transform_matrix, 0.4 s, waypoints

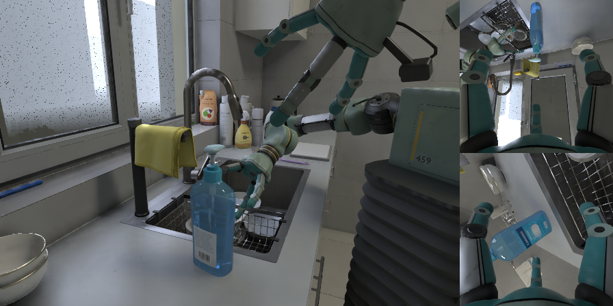R 532 -229 318, 79 31 -53, -60 57 -56, 142, tips 0 -82 147, 71 41 146, -71 41 146. L 560 37 611, 24 -62 -74, 68 65 -33, 142, tips 0 82 147, 71 -42 147, -71 -41 147. Camera 799 368 635, -38 -88 -28, -92 39 2
right matrix: -0.125 -0.601 0.789 0.532 -0.763 0.567 0.310 -0.229 -0.634 -0.563 -0.530 0.318; gripper: 0.142; thumb: 0.000 -0.082 0.147; index: 0.071 0.041 0.146; middle: -0.071 0.041 0.146
left matrix: -0.696 0.678 0.236 0.560 0.426 0.655 -0.624 0.037 -0.578 -0.334 -0.745 0.611; gripper: 0.142; thumb: 0.000 0.082 0.147; index: 0.071 -0.042 0.147; middle: -0.071 -0.041 0.147

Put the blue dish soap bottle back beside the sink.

right matrix: -0.004 -0.702 0.712 0.552 -0.626 0.557 0.546 -0.177 -0.780 -0.443 -0.442 0.343; index: 0.071 0.041 0.147; middle: -0.071 0.041 0.147
left matrix: -0.696 0.678 0.236 0.560 0.427 0.655 -0.624 0.037 -0.578 -0.333 -0.745 0.611; index: 0.071 -0.041 0.147
